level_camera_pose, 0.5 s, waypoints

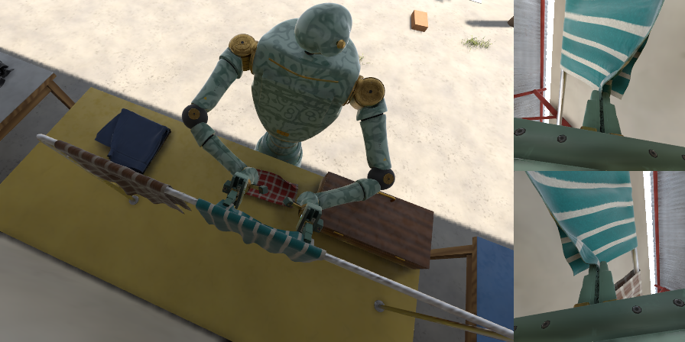R -47 680 183, -28 -66 -70, 23 -76 61, 2. L 187 682 83, -28 -66 -70, -24 75 -61, 2. Base. Camera 1073, 6 92 40, 100 -6 0
R488670296472434430523424561002 L547670271472434430476575439002 B500500500

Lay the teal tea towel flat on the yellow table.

R495633314466464413513407534005 L555634289465465413487593467004
